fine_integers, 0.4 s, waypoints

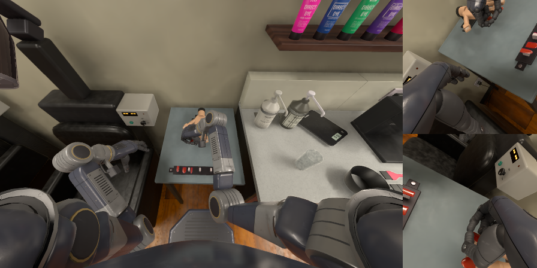R 474 58 60, 0 0 -100, 28 96 0, 0, tips 18 38 105, 19 51 107, 7 44 69, -10 41 62, -22 40 56. L 360 286 113, 0 0 -100, -87 50 0, 96, tips 15 12 123, 21 -106 124, 4 -106 125, -12 -107 122, -28 -104 102. Base. Head 0 54. Camera 105 2 663, 58 0 -81, 0 -100 0
47406,5845,6046,-4401,-31091,-14,0,1803,3808,10546,1943,5144,10744,662,4356,6887,-973,4120,6155,-2150,3989,5577,36004,28601,11347,15672,-27198,-10,9600,1510,1202,12308,2106,-10566,12423,401,-10620,12530,-1250,-10691,12154,-2809,-10439,10221,0,0,0,3,9484

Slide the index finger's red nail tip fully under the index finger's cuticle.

48395,5292,6135,-4481,-31119,-12,31,1812,4122,10420,1992,4865,10585,661,4363,6921,-978,4135,6172,-2123,3988,5603,35992,28599,11353,15675,-27205,-19,9600,1510,1202,12308,2106,-10566,12423,401,-10619,12530,-1250,-10691,12154,-2809,-10439,10221,10,-6,-1,0,9474
